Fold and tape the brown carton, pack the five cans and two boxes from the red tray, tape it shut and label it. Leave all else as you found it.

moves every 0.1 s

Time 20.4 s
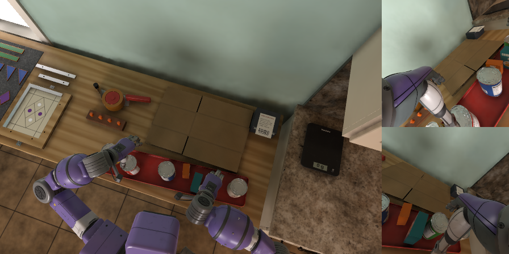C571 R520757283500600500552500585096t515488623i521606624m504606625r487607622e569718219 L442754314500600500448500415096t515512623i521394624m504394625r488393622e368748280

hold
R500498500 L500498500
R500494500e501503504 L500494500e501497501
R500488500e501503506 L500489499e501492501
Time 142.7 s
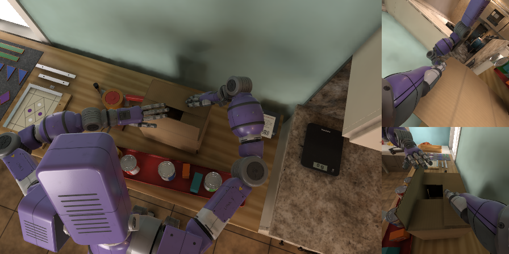C571 R518738350491588454427526563030t556604574i527643597m504653601r481646596e549701287 L462737347555580526418557497031t556396574i526353592m504347603r482355598e347715310

Rm501499501r498492508 L506511516495500504500i501504505m501499497
Rm501499502 L506512517493500505500m501499497
Rr499492509 L506514516492500506500i501505506m501499496
Rm500500501r499491509 L504512512493500505500i501506506
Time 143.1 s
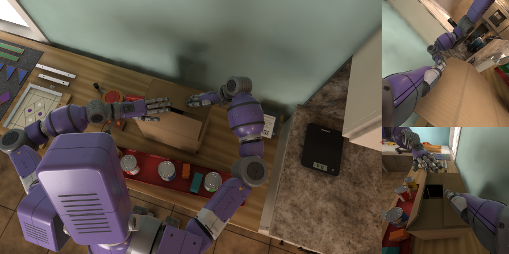C571 R518738350491588454427526563030t556604574i527643597m505653601r481646596e549701287 L464740353553583518416554492031t556396574i527353593m504346602r482355598e351717315

Rm500500501 Li501506506
Rr499491510 Li501506506m500500501
L500505501i501506505m500502504
Rr498491509 L500505501i501504503m500502503
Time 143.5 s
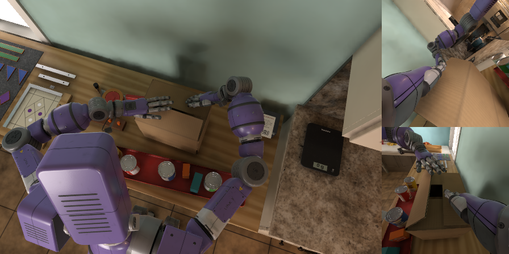C571 R518738350491588454427526563030t556604574i527643597m505653602r483645597e549701287 L465741354552584516416554491030t556396574i527355595m505347601r482355598e353718316

L500504501500500503500i501504502m500500501
Li501504502m500499499
Li501505505
Rr496491509 L500503501i501506507
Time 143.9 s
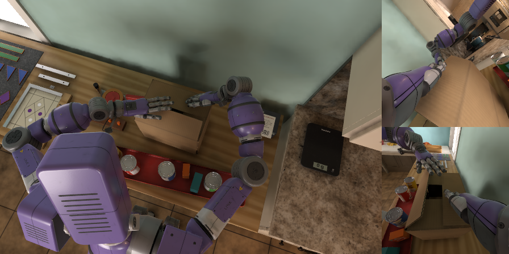C571 R518738350491588454427525563030t556604574i527643597m505653602r483645597e549701287 L465741354551585516415552491030t556396574i527355592m505347602r482355598e353717316

hold
L500505503498500502500i500506508
L502512507493500504500i500506508
Rr496491509 L503518511488500506500i500507509
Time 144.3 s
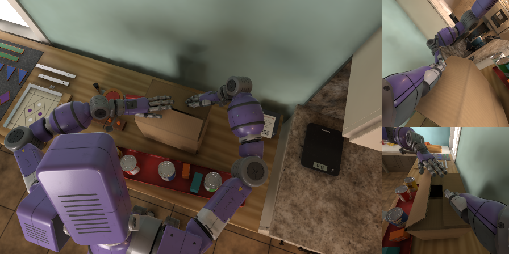C571 R518738350491588454427526563030t556604574i527643597m505653602r483645597e549701287 L465743356549586511414550487030t556396574i527354593m505347602r482355598e354718317

L504522510485501508500
L503523507485501508500i500508509
L501524504484500508500i500508509
Rr495492508 L500524501484500508500
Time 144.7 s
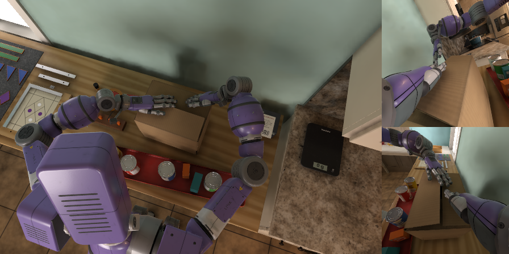C571 R518738350491589454427525563030t556604574i527643597m505653602r484644598e549701287 L466752358541591491410539478029t556396574i526356595m505347602r482355598e360721321

L499523499485501507500i501507508
Rr494492507 L499519498488501506500i501505507
Rr493493507 L499513498493501504500i502506507
L499511497496501504500r497502503
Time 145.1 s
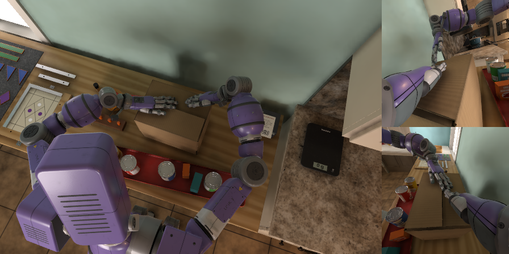C571 R518738350491588454427525563030t556604574i527643597m505653602r483644598e549701287 L466755357539590480410533473030t556396574i526357597m506344599r485350591e363723322

Rr494493507 L500510498i501505506m498502503
Li502506506r496505506
Li502505506m497504505r495507509
Rr493493506 Li502506506m497505506r495508510
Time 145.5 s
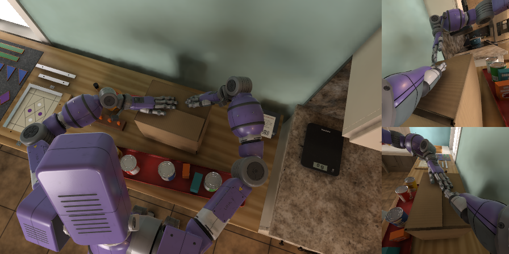C571 R518738350491589454427525563030t556604574i527643597m505653602r483644598e549701287 L466756357539590480410533473031t556396574i526356597m506344598r485349590e363723322

Lm497505506r494508510
Li503505505m497506507r494509510
Li503505505m497506507r494510511
Li503506505m497507508r494510512
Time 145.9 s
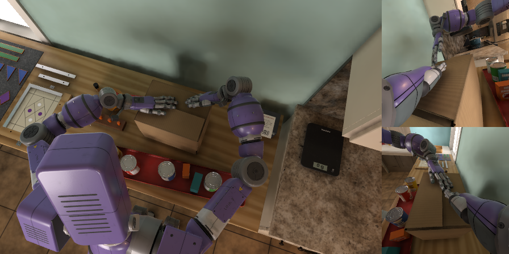C571 R518738350491588454426525563030t556604574i527643597m505653602r483645597e549701287 L466755357540590481410534474030t556396574i526357598m505345600r483351592e363723322

Lr494510512
Lr494511513
Li504506506m497507507r494514515
Li504507507r494515515
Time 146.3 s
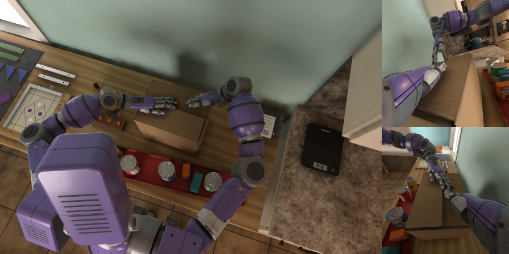C571 R518738350491588454426525563030t556604574i527643597m505653602r483645597e549701287 L466755357540590481410535474029t556396574i526358598m504346602r483352594e363723322

Rr493493507
Li504506506m498506506r494515514
Lr494514513
Li504505505r494515514
Lm498505506
Li504504505r494516515
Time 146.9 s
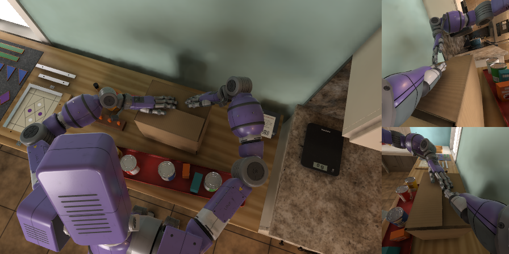C571 R518738350491588454426525563030t556604574i527643597m505653602r483645598e549701287 L466755357540590481410535474028t556396574i526358598m504347603r483353595e363723322

Lm498505505
Rr493494506 Li504503503
Li504503503m498504504r494517515
Lr494517516
Rr493494505 Li503503503
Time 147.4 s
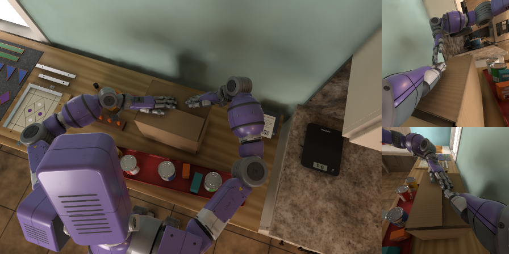C571 R518738350491588454426525563030t556604574i527643597m505653602r483645598e549701287 L466754357540590481410535474029t556396574i527357597m504347603r482354596e363723322

Lm499504504r494518516
hold
Lm499503504
Lr494519517
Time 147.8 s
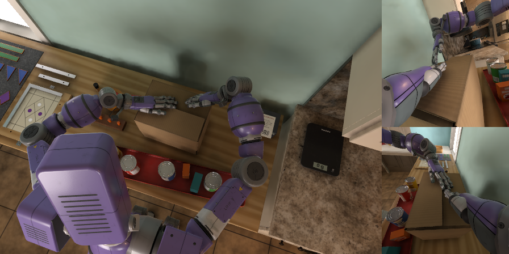C571 R518738350491588454426525563030t556604574i527643597m505653602r483645597e549701287 L466754357540590482410535474029t556396574i527357597m504347603r482354596e363723322

L498513498497501506500m499503503
L499514500502500504500m499503503
L500515502506500503500r495519517e499499500
Rr492494506 L500515503508500502500i502503504m500502502r495519516
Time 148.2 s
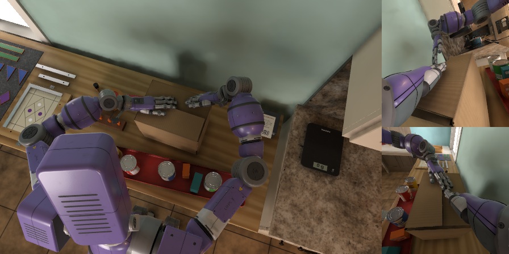C571 R518738350491588454426525563030t556604574i527643597m505653602r483645597e549701287 L467755358543590490411540477028t556396574i527356596m504349604r482356599e362723321

L500514503507501501500
L499512502503501502500r495517514
L499511500499500504500m499500500
Li503505505m500499499r496515512
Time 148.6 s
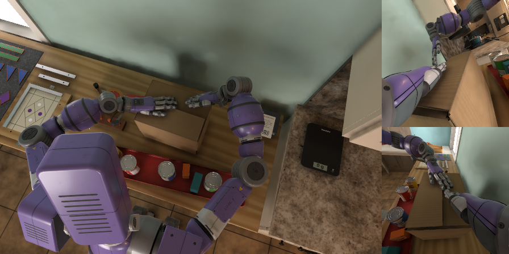C571 R518738350491588454426525563030t556604574i527643597m505653602r482645597e549701287 L467756359545589497412543480028t556396574i526356597m504349605r481357600e361724320

Lm500499498r496514512
L498510500i504504504m500499498r496514511
Li504503503m500498498r496513511
hold
Rr493493507 Li504503503r497513511
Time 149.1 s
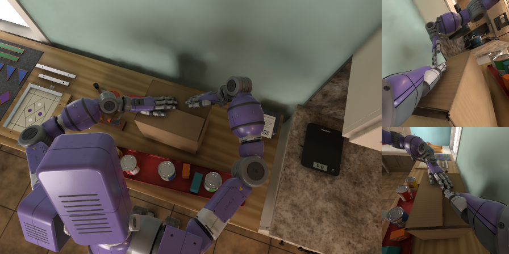C571 R518738350492588454426525562030t556604574i527643597m505653602r482645597e549701287 L467756359544590496412543480029t556396574i526356597m504346602r482357599e361724320

Lr497512511
hold
Lr496512511
Rr493494506 Li504504504r496512511
hold
Rr493494505 Lr497512510
Rr493493506
Lr496511510
Rr493494506 Lr496512511
Li503504505
R501504500 L499505499i503505505r496511511
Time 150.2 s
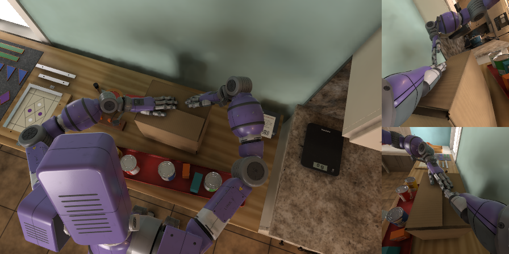C571 R518738350491588454426525563030t556604574i527643597m505653602r482645597e549701287 L467757359544590496412542480030t556396574i527356596m504346602r482356598e361724320

R501499500 L498497499
R501494500 L498488498499500503500i503505505
R502489501496502498500 L497481496501500502500r497510508
R502484501r497495504 L497477493504501500500i502504505r499504503
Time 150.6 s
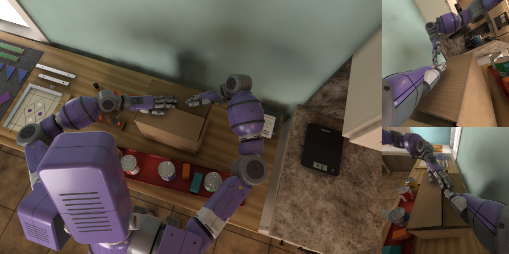C571 R518735350492587452427528562030t556604574i527643597m505653602r478642601e549699288 L466751359543590497411541480028t556396574i528358598m504346602r479364606e360721321

R501478502r497496503 L496476490507501499500i501503504r499501500
R500473503r502501499 L496476488508500498500i500501501r500498499
R500469504r505506495e492479506 L494477486507500498500i499499499r500497498
R501467503r506506495 L494477484505500498500i498496496m501500500r504494495e486486493
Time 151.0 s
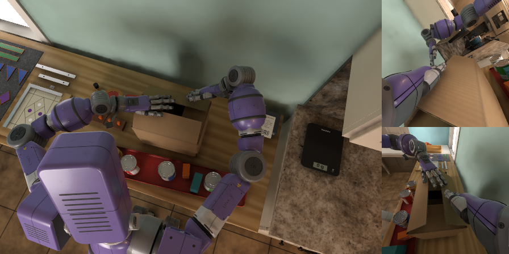C571 R519724351492587451428529563030t556604574i527643597m505653602r478641601e546693290 L465741354545589506412546485027t556396574i529360601m504346602r478363605e355717318

R501466502r504504496 L494478483i498496496r503497497e488485494
R501465501 L494476484r504494494
R500466499 L495475488
R499468499 L497475492
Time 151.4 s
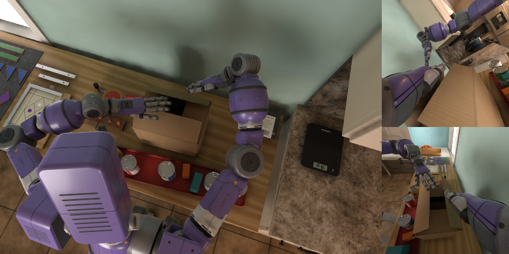C571 R519709351492587451428529563030t556604574i527643597m505653602r482645597e542684292 L462731348546588508413547486029t556396574i527357597m505346602r482356599e351711316

R499482499 L499486496
hold
Lr500500499
hold
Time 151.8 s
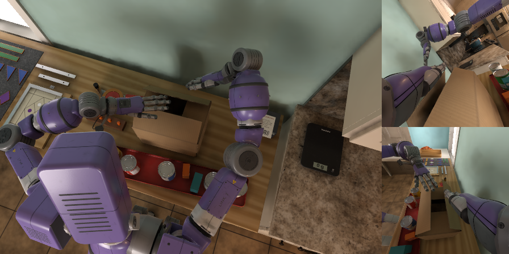C571 R519705351492587451428529563030t556604574i527643597m505653602r482645597e540681293 L462727347546588508413547486029t556396574i527356597m505346602r482355598e350710316

hold
hold
L500501499
hold
hold
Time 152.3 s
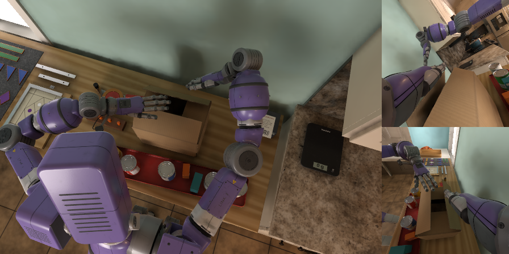C571 R519705351492587451428530563030t556604574i527643597m505653602r482645597e540681293 L462727347546588508413547486029t556396574i527356597m505346602r482355597e350710316

R493507510506510495500 L501482501503507506500
R487513520511520489500 L502465503506514511500
R485515525514526488500 L504457507508519513500
R485513525516526489500 L504462511508519513500
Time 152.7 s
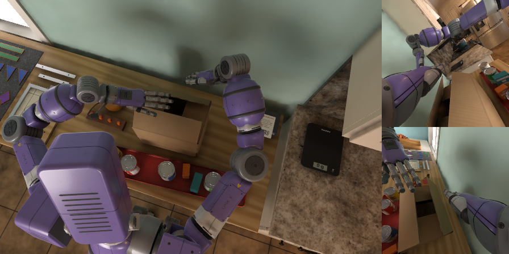C571 R514710359493594466452527584030t556604574i527643597m505653602r482645597e545683290 L462714349534594507406534508029t556396574i527356597m505346602r482355597e358706323

R485511525517526490500e512499489 L505463515507520513500
R486509524518526491500 L505465517506520512500e543473525
R487507523519525493500 L504465517506520511500e543470520
R487505522519523494500 L504465516506519510500e543469516
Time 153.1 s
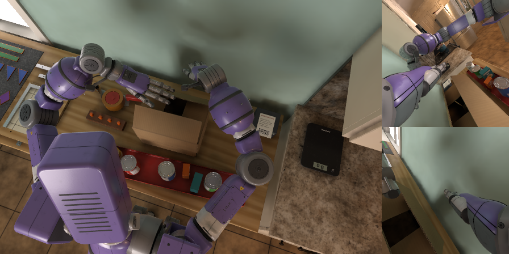C571 R508713370498600493488507599030t556604574i527643597m505653602r482645597e548682287 L464699356521597508409517538029t556396574i527356597m505346602r482355597e375696334

R491503514513515496500 L502478510503512507500e529479509
L501493504501505503500
L499500501
hold
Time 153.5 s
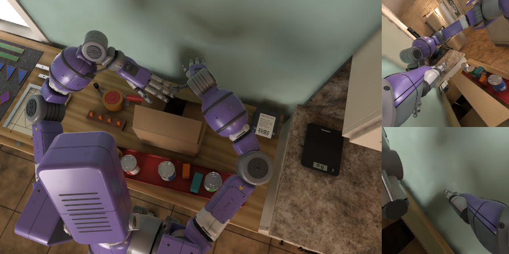C571 R507714373500600500497500600030t556604574i527643597m505653602r482645597e548682287 L464695357518598509412512545029t556396574i527356597m505346602r482355597e383690336

hold
L500500500
R501500500
R501500500
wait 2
Lt503502501i499502501m500501500
Lt519519512i498510510m500507506r500502503
